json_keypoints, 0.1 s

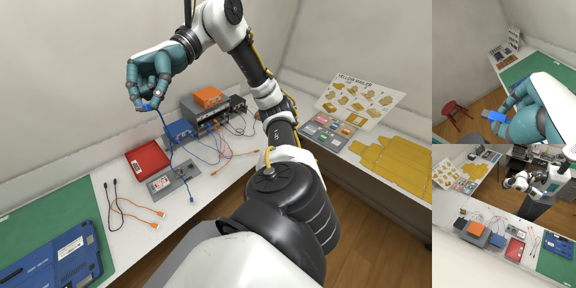R 286 -161 603, -60 66 -46, 74 67 -1, 3, tips 17 34 125, 16 59 126, 7 45 63, -10 43 56, -22 42 50. Base. Head -50 48. Camera 42 -66 748, 43 -51 -75, -77 -64 0
{"arm": {"points": [357.4, -240.0, 658.3, 277.3, -168.8, 603.2, 294.5, -153.3, 603.0], "thumb": [16.5, 34.2, 125.0], "index": [15.6, 59.3, 125.7], "middle": [6.8, 45.4, 62.8], "ring": [-9.9, 43.4, 56.0], "little": [-22.1, 41.7, 50.4]}, "base": [0.0, 0.0, 0.000], "head": [-0.871, 0.838]}

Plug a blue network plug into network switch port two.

{"arm": {"points": [361.3, -232.9, 638.1, 284.0, -161.1, 580.1, 299.4, -148.5, 578.6], "thumb": [17.0, 45.2, 121.9], "index": [17.5, 47.5, 121.7], "middle": [6.8, 45.1, 62.4], "ring": [-10.2, 42.7, 55.6], "little": [-21.7, 41.7, 50.8]}, "base": [0.1, 0.0, 0.000], "head": [-0.868, 0.839]}
